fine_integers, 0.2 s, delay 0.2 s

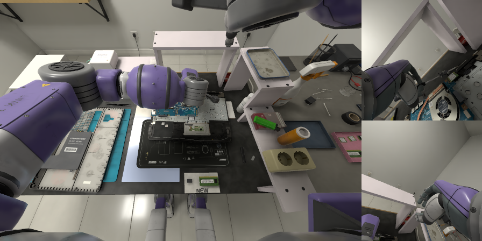R 481 -124 337, 38 -16 -91, 84 -34 42, 24, tips 15 28 124, 24 67 125, 6 66 125, -10 40 66. L 554 -31 77, 31 18 -93, -95 11 -30, 0, tips 18 -40 106, 18 -57 108, 6 -45 62, -10 -44 55. Base. Head 0 63. Camera 165 0 499, 45 0 -89, 0 -100 0
48063,-12418,33663,22912,15464,3311,2389,1514,2765,12398,2427,6671,12501,636,6636,12493,-993,4029,6624,55441,-3124,7659,-18778,20444,-1123,0,1757,-4036,10595,1849,-5713,10763,627,-4543,6222,-1026,-4352,5538,0,0,0,-15,10986

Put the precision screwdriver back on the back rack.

48073,-12402,33656,22912,15463,3305,2377,1509,2759,12399,2426,6642,12546,635,6680,12455,-992,4029,6633,60277,-3052,5464,-18348,23403,-3299,22,2036,-6426,8787,2558,-2979,8313,629,-4547,6218,-1024,-4356,5531,1,1,0,-20,10968
